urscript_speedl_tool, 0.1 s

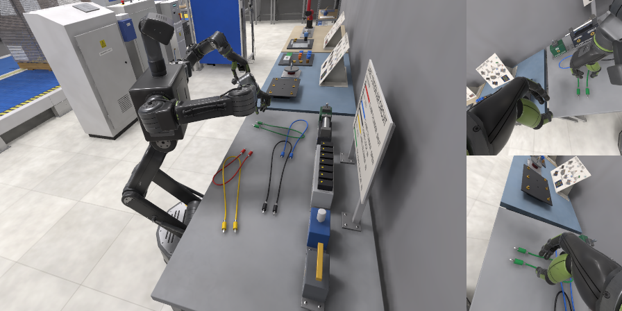R 93 628 1183, 0 100 -1, 70 0 71, 23, tips 15 28 124, 23 66 125, 6 67 125, -10 41 66, -21 39 60. L 3 496 1321, 0 100 -1, -100 0 -5, 23, tips 15 -28 124, 23 -66 125, 6 -66 125, -10 -40 66, -21 -39 60. Base. Camera 749, -5 61 79, 100 8 0

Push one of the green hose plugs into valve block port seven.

speedl(in_tool([0.039, 0.025, 0.062, -0.01, 0.02, -0.08]), a=5) # right
rq_move(191) # right
set_thumb([0.000, 0.000, 0.000]) # right
set_index([0.000, 0.000, 0.000]) # right
set_middle([0.000, 0.000, 0.000]) # right
set_ring([0.000, 0.000, 0.000]) # right
set_little([0.000, 0.000, 0.000]) # right
speedl(in_tool([0.000, 0.000, 0.000, 0.00, 0.00, 0.00]), a=5) # left
rq_move(191) # left
set_thumb([0.000, 0.000, 0.000]) # left
set_index([0.000, 0.000, 0.000]) # left
set_middle([0.000, 0.000, 0.000]) # left
set_ring([0.000, 0.000, 0.000]) # left
set_little([0.000, 0.000, 0.000]) # left
set_base([0.000, 0.000, 0.00])
